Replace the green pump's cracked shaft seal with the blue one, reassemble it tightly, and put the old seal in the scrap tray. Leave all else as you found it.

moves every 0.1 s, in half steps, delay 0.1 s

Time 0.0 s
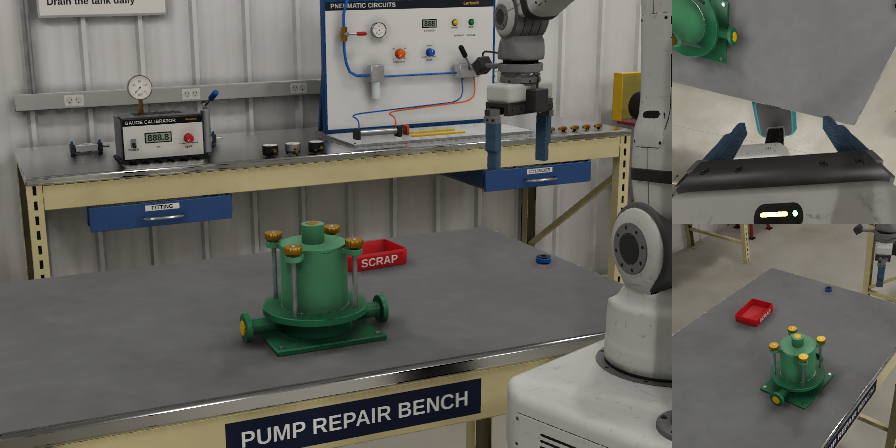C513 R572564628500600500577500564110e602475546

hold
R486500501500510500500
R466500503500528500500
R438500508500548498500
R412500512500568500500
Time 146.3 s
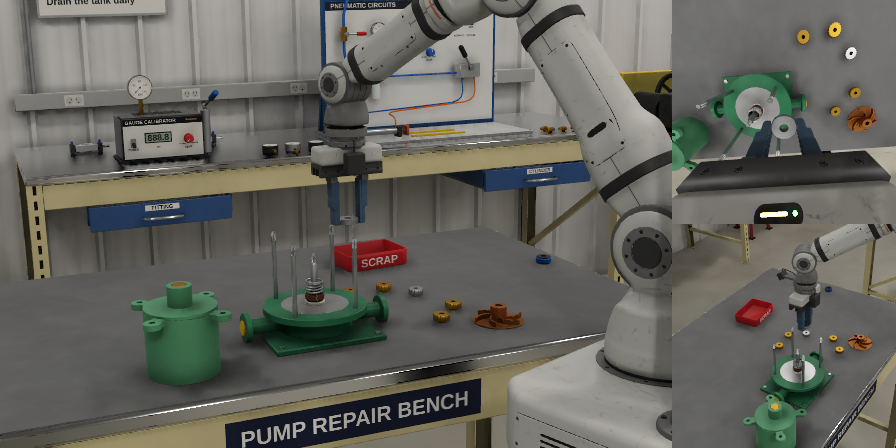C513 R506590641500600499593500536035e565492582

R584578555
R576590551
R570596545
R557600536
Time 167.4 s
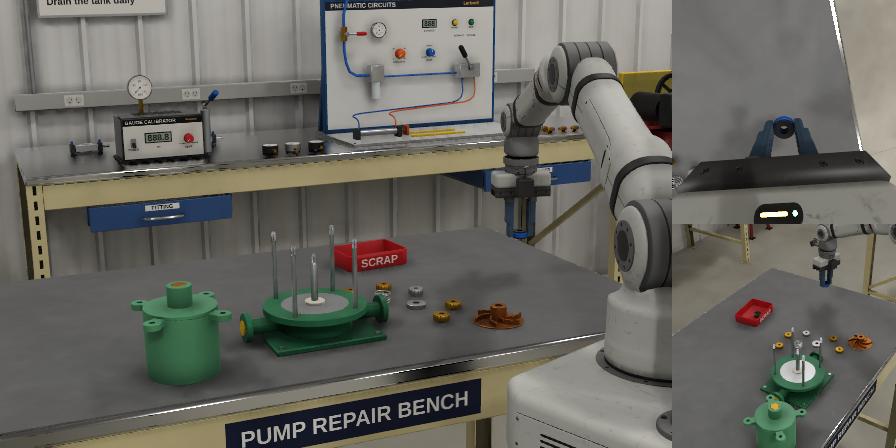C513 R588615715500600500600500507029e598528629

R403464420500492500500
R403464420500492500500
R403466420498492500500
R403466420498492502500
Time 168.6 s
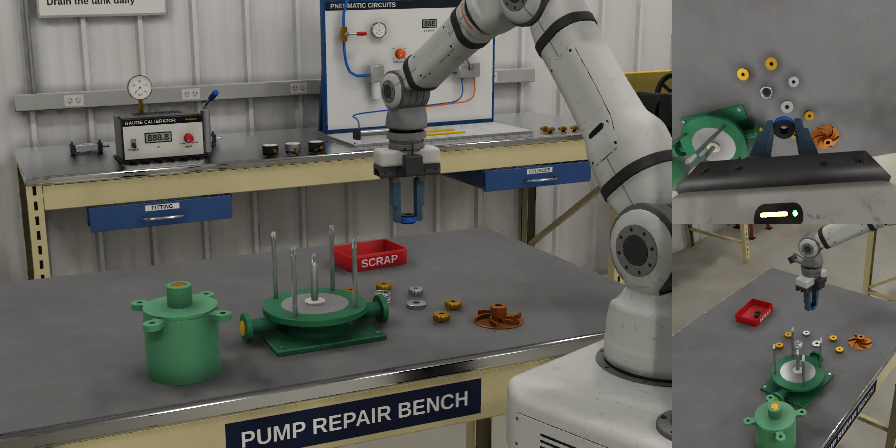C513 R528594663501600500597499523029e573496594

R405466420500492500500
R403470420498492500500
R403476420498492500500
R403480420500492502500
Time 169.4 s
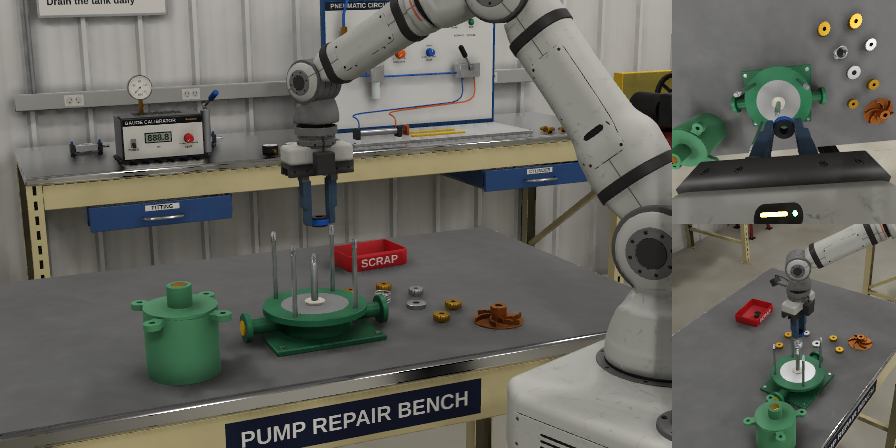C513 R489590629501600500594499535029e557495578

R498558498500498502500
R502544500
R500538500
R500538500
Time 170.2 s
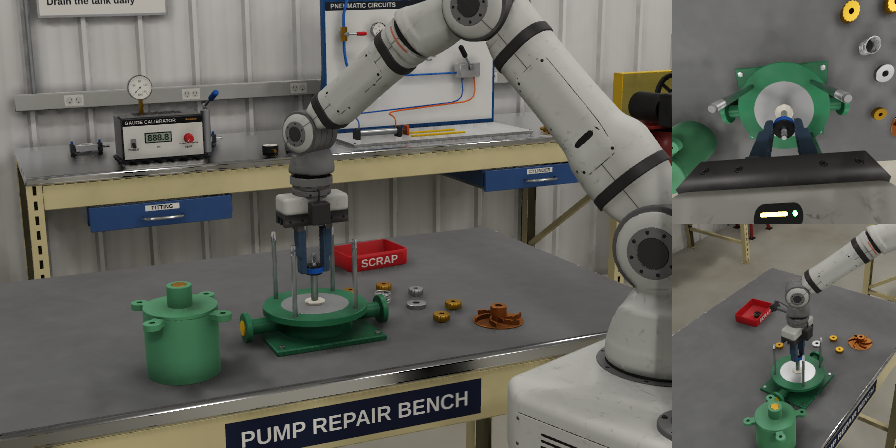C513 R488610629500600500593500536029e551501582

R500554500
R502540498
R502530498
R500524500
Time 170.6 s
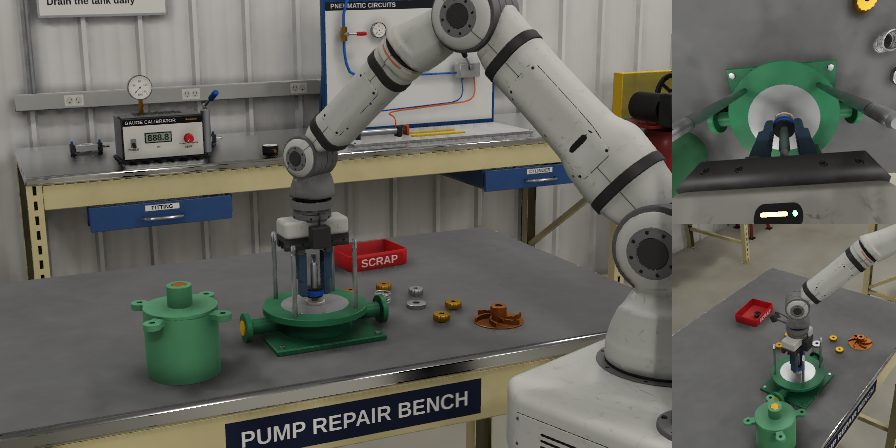C513 R488617629500600500593500536029e548504584

R500516500
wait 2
R500512500
R500516500
R500520500
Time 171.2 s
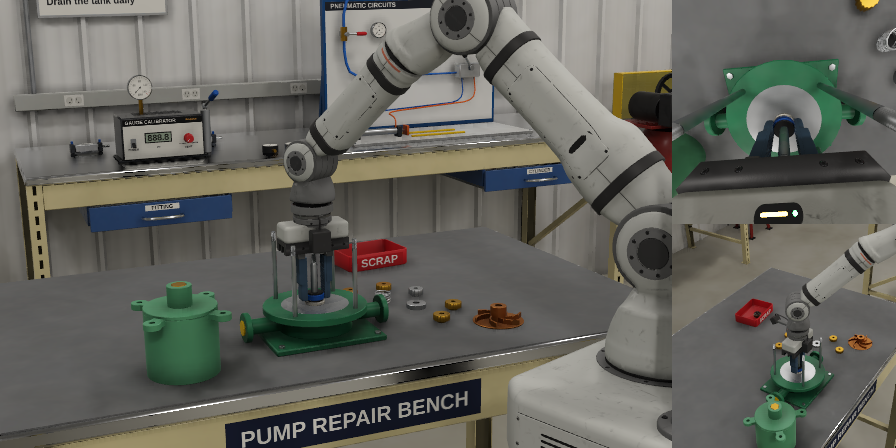C513 R488619629500600500593500536029e548504585

R500522500
R500526500
R500502500
hold
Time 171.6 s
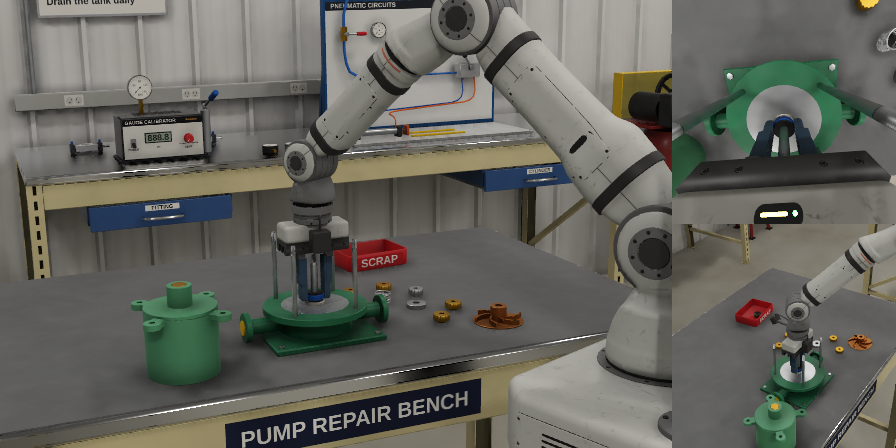C513 R488619629500600500594500535029e547505585

hold
hold
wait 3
R500502500500500500519
hold
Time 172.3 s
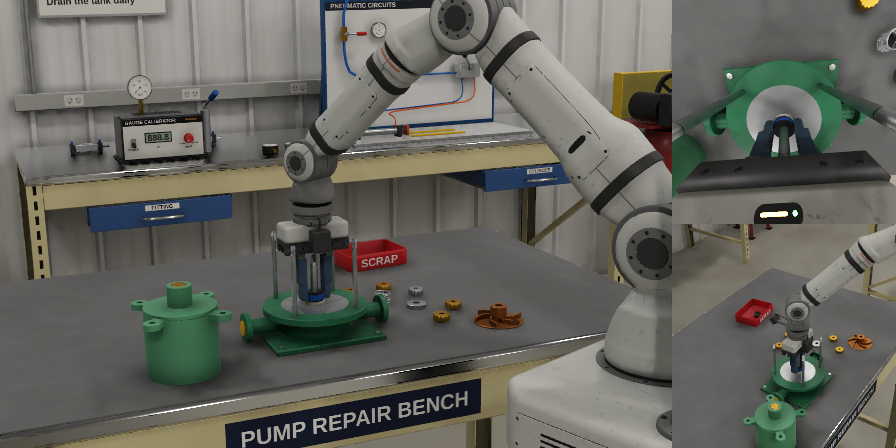C513 R488619629500600500593500536029e548504585

hold
hold
hold
hold
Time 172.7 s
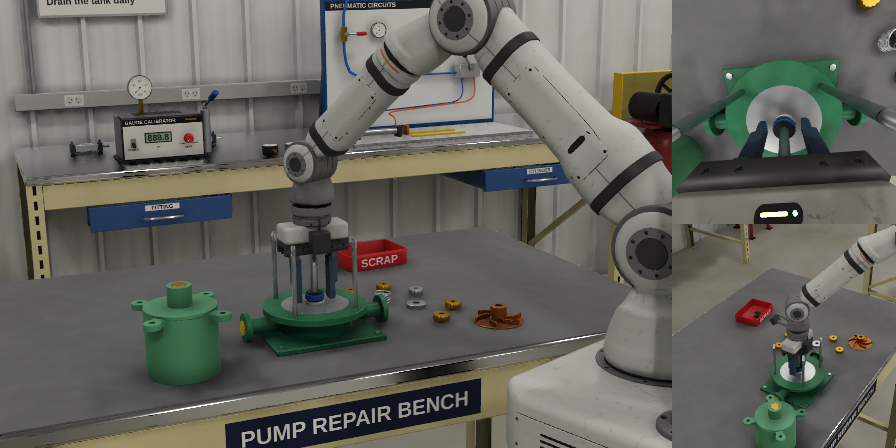C513 R488619629500600500593500536048e548504585

R500494500
R500474500
R500450500
R500432500
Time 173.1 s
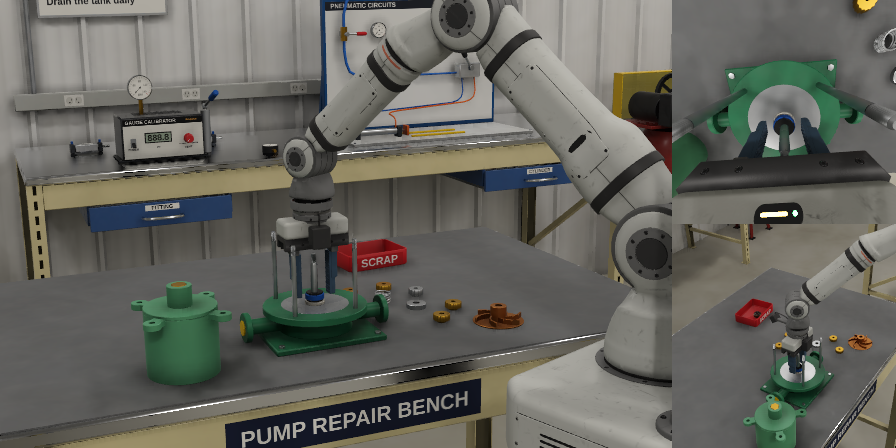C513 R488615629500600500593500536048e548503584

R502424500
R500420500
R502418504
R517420521
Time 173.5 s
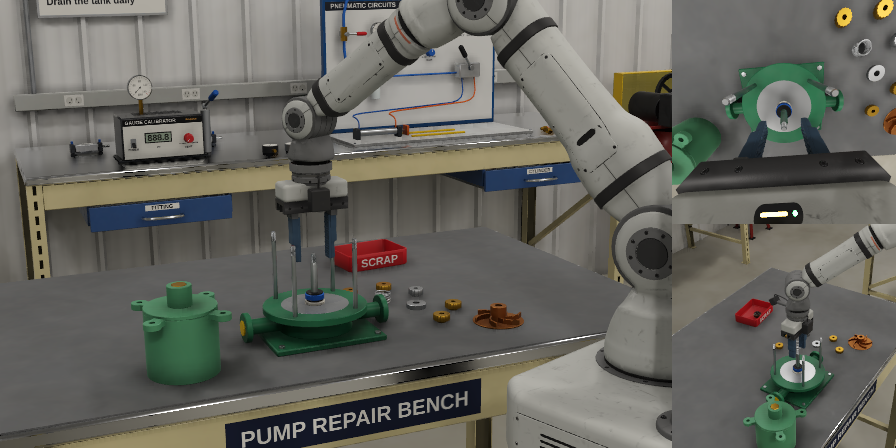C513 R488599629500600500593500536048e553498580

R538426545
R561452574
R576484593
R582504601
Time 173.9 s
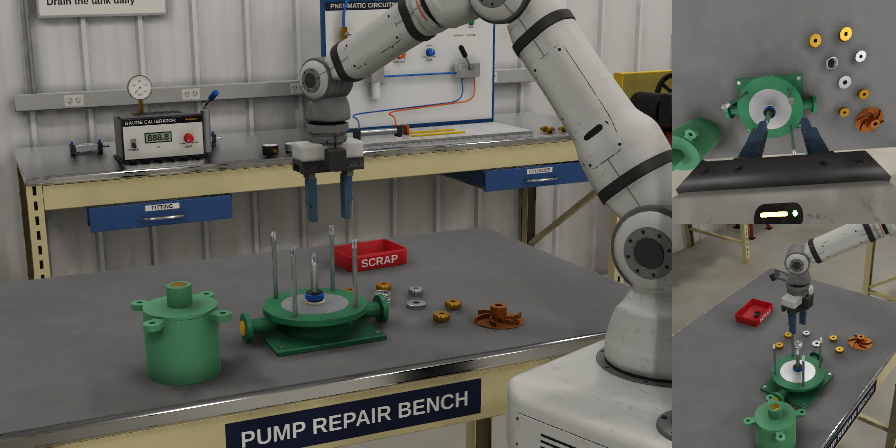C513 R497587641500600500593500536048e560494581

R582512601
R578534593
R567562583
R546596560
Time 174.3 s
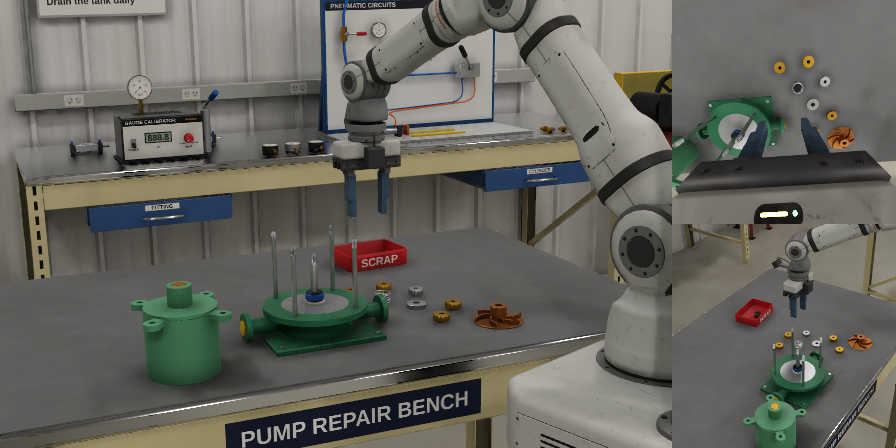C513 R515594663500600500593501536048e566499595

R527616535
R513620514
R504612502
R500588500
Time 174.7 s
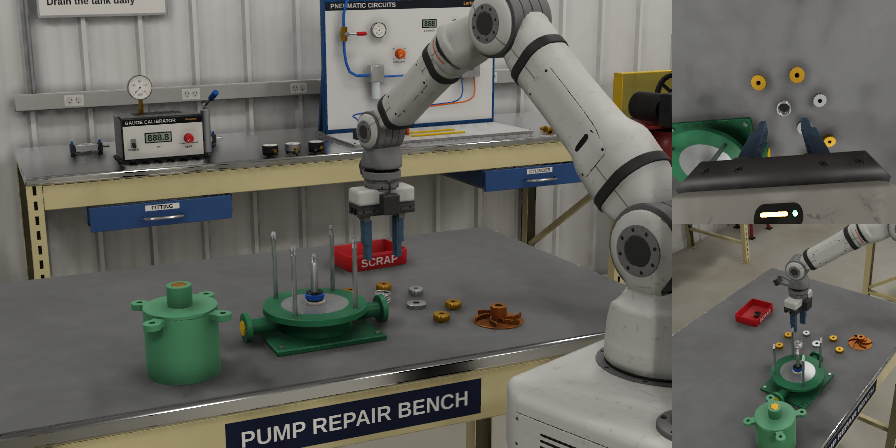C513 R519618668500600500593500536048e563509604

R500562498
R500530498
hold
hold
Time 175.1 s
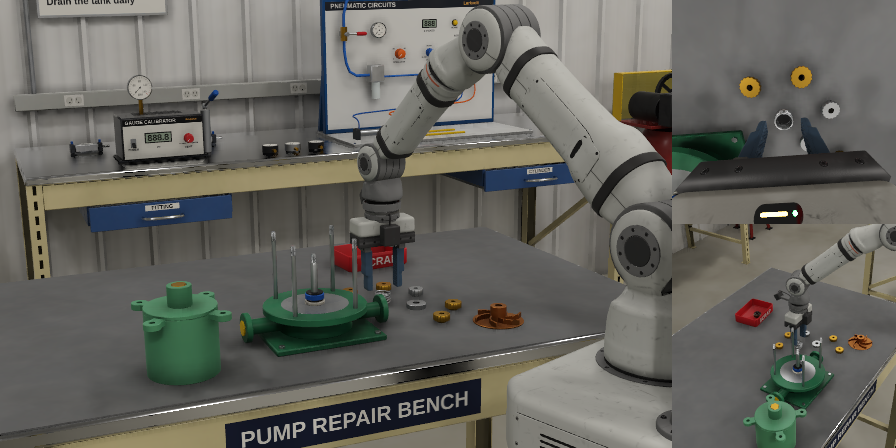C513 R519627668500600500593500536048e561513607

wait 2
R500512502
R498524504
R498530504
R500526500
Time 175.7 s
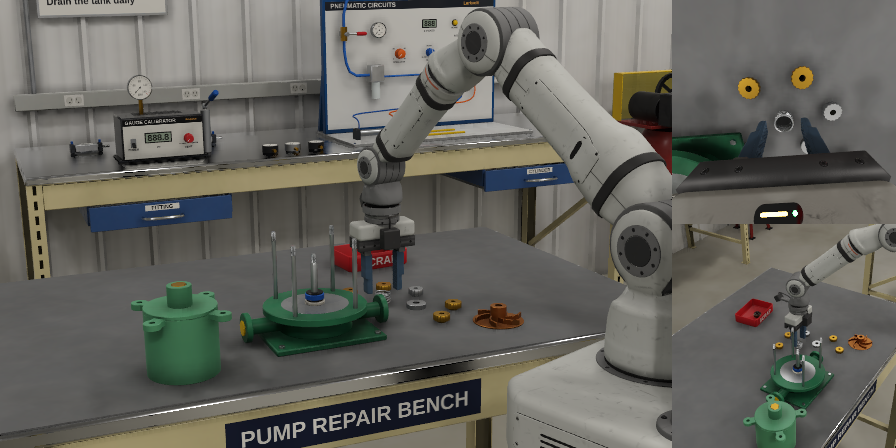C513 R519629669500600500593500536048e560514608

R502516498
hold
hold
R500498500500500500470
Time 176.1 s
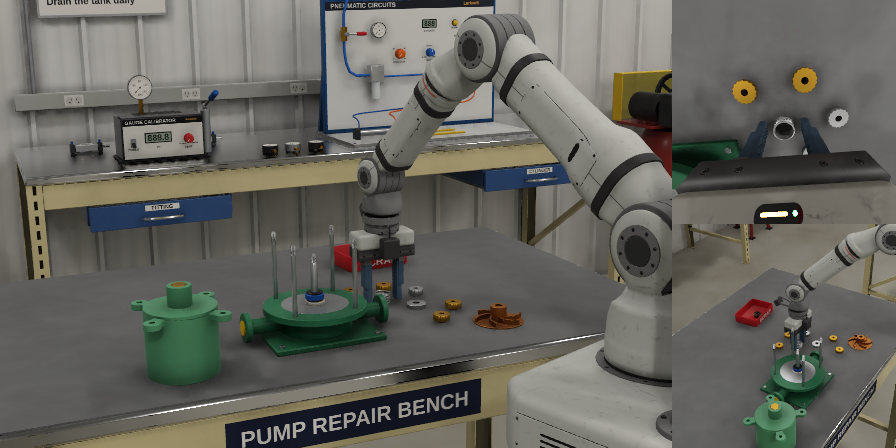C513 R519633669500600500593500536048e559516609

hold
hold
hold
hold
R500500500
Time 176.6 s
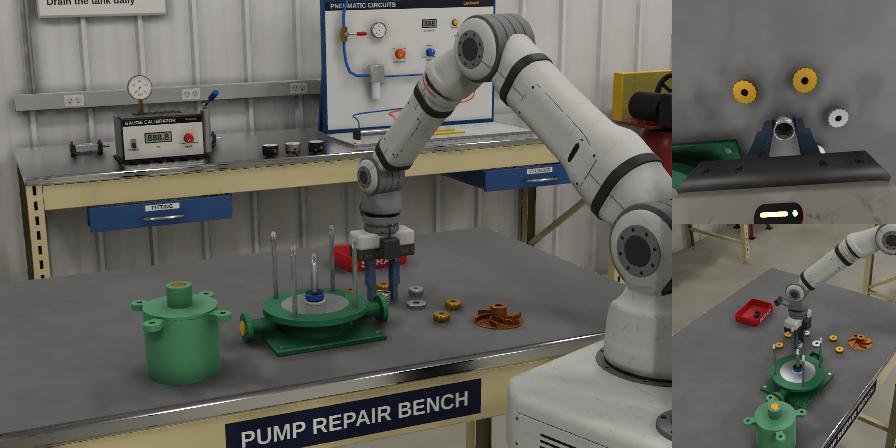C513 R519632669500600500593500536030e559516609

hold
hold
R500478500
R500450500
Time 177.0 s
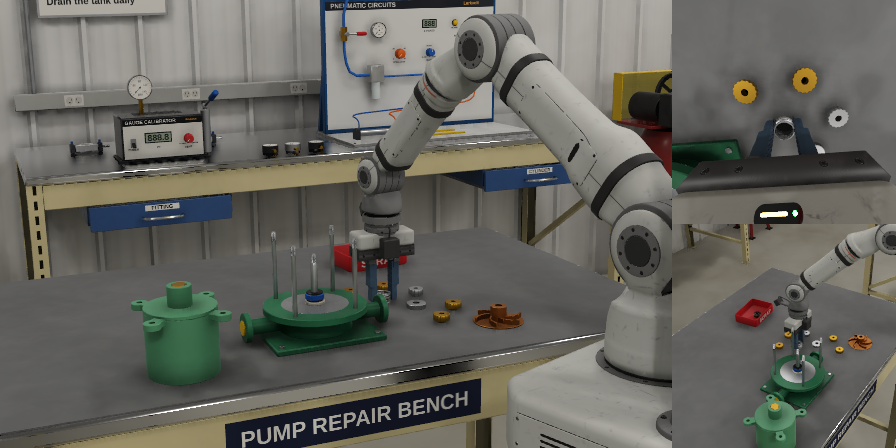C513 R518631669500600500593500536029e560515608

R498418496
R494400490
R485388481
R477386471
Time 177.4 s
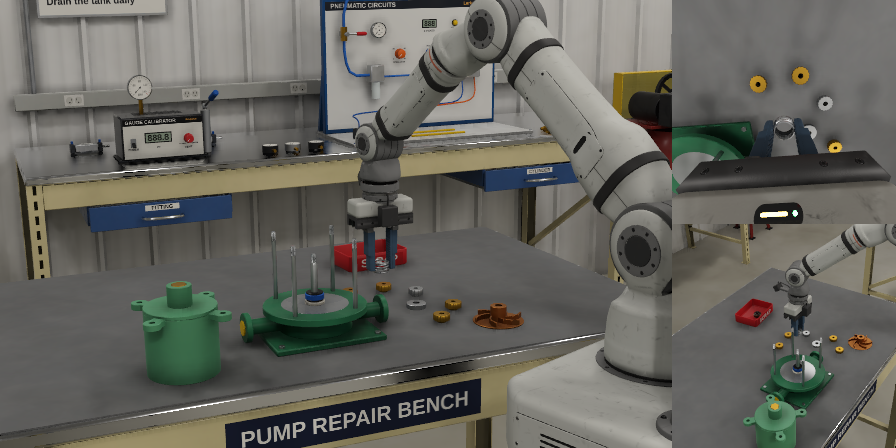C513 R517615667500600500593500536029e562509604

R466392457
R456402444
R445418430
R437434420
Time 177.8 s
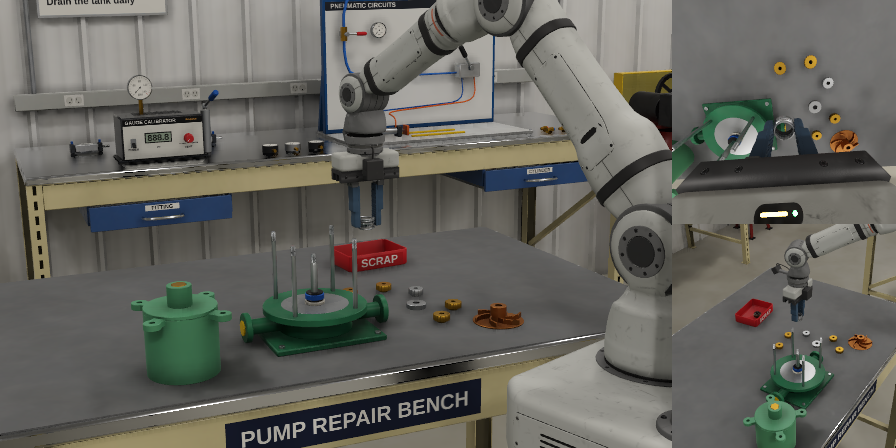C513 R510593657500600500593500536029e564499593

R428456413
R426474409
R428500411
R437522420
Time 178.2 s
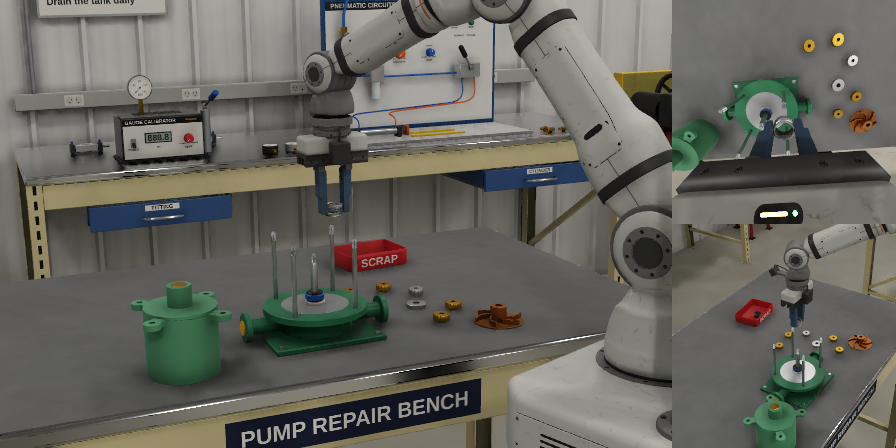C513 R495584639500600500593500536029e561494582

R460544448
R483558477
R496556496
R498544500
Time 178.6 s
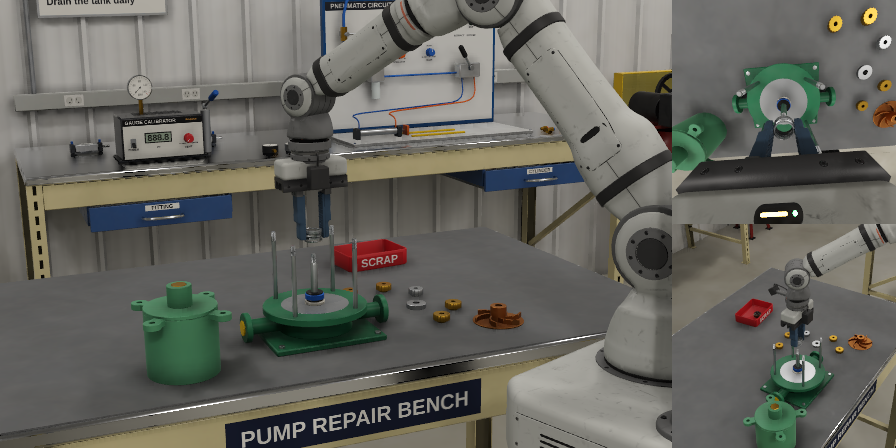C513 R488595629500600500593500536029e555496579

R500534500
R502534500
R502542500
R500550500
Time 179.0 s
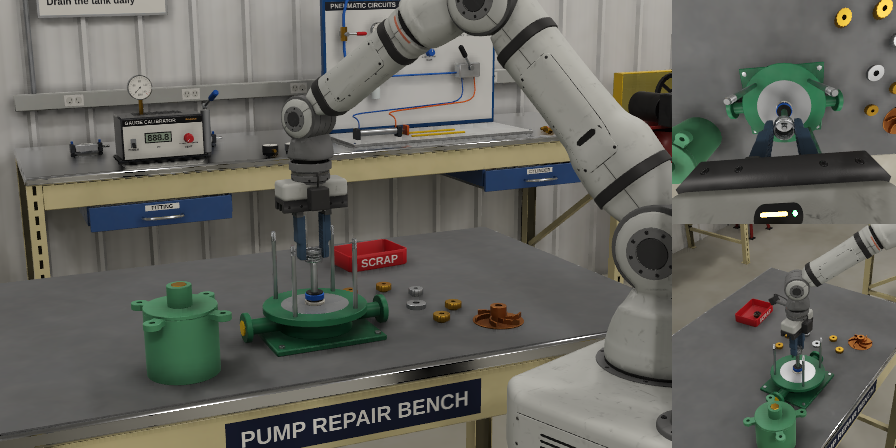C513 R488602629500600500593500536029e553498580

R500552500
R500548500
R502534500
R500522500
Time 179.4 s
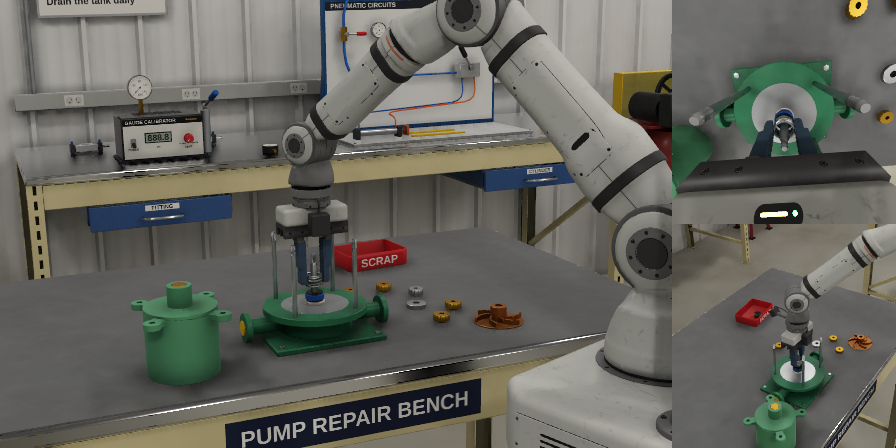C513 R488613629500600500593500536029e549502583

hold
hold
R500502500500500500517
hold
hold
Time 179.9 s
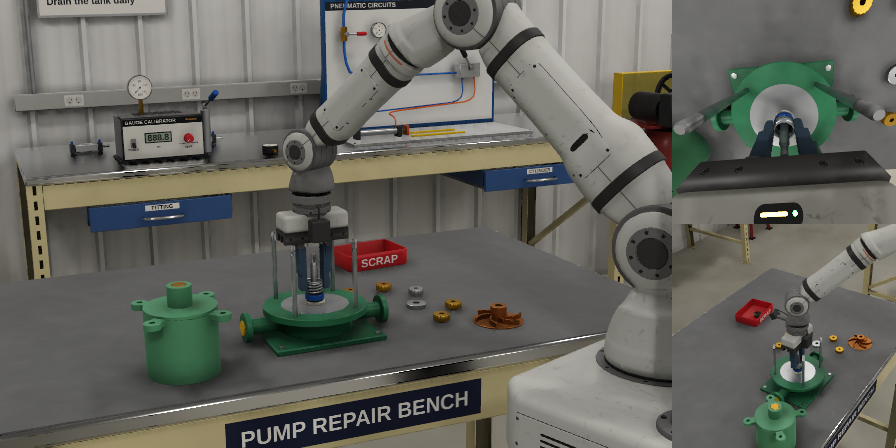C513 R488614629500600500593500536031e549503584

hold
hold
hold
R500496498
R500474498
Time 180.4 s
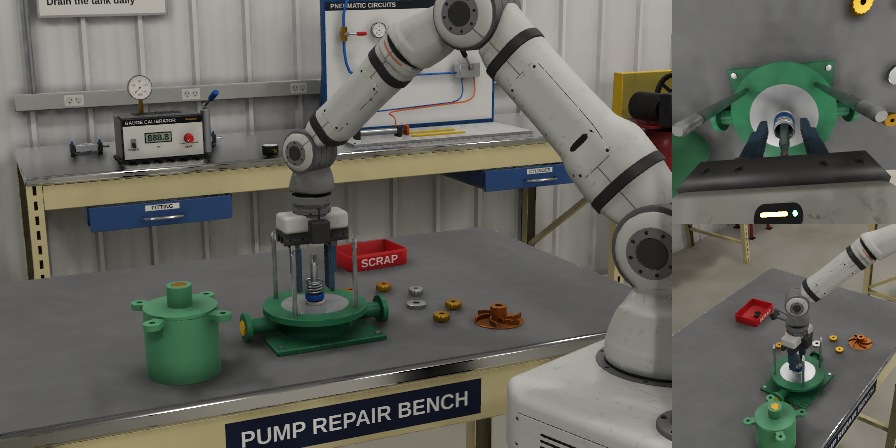C513 R488615629500600500593500536046e549503584

R500450500
R502430500
R502422502
R506412506
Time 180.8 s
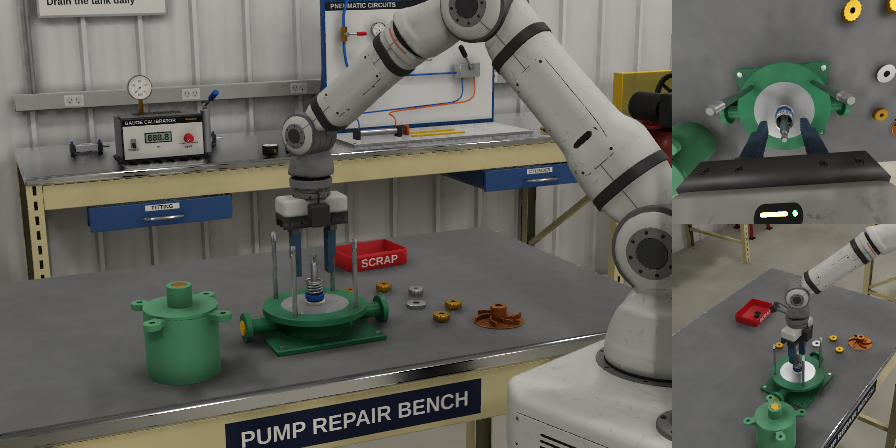C513 R488606629500600500593500536046e552499581

R521412513
R555434534
R586466557
R603504568
